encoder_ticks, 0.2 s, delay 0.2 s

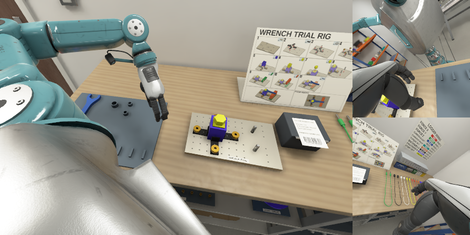R joints 145 50 -124 100 94 -64 46, 537 -279 344, 0 1 -100, 100 0 0, 96, tips 15 -12 123, 21 106 124, 4 106 125. L joints 102 98 -101 119 126 -80 -85, 277 363 148, 0 -4 -100, 19 98 -4, 52, tips 15 -13 124, 24 -80 126, 6 -80 125. Torso joints 345. Base. Head 50 50. Camera 105 59 517, 42 49 -76, 76 -65 0
3694,2621,640,3181,3118,1314,2576,96,15,-12,123,21,106,124,4,106,125,3203,3163,904,3398,3485,1135,1079,52,15,-13,124,24,-80,126,6,-80,125,345,0,0,2048,2614,2613

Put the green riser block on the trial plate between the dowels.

3694,2620,641,3179,3118,1314,2575,96,15,-12,123,21,106,124,4,106,125,3228,3273,896,3399,3476,1015,979,52,15,-13,124,24,-79,126,6,-81,125,345,0,0,2048,2613,2613
